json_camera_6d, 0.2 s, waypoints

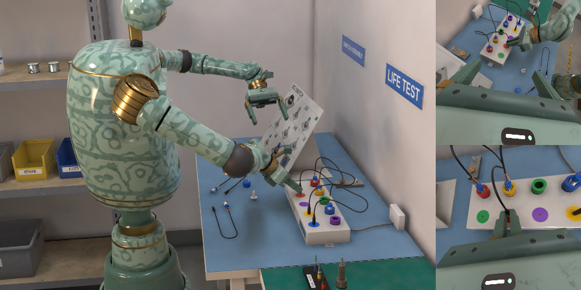R 263 143 1918, 73 56 39, 23 33 -91, 9. L 186 -94 2053, 28 84 -47, -94 15 -29, 110. Base. Camera 898, -4 -93 -35
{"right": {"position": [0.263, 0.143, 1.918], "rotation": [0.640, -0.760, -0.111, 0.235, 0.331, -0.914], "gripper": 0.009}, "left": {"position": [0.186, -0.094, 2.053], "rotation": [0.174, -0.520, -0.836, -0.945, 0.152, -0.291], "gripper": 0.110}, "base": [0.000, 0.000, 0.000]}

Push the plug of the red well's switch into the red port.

{"right": {"position": [0.264, 0.150, 1.921], "rotation": [0.642, -0.759, -0.110, 0.236, 0.332, -0.913], "gripper": 0.000}, "left": {"position": [0.186, -0.093, 2.053], "rotation": [0.175, -0.520, -0.836, -0.945, 0.151, -0.291], "gripper": 0.110}, "base": [0.000, 0.000, 0.000]}
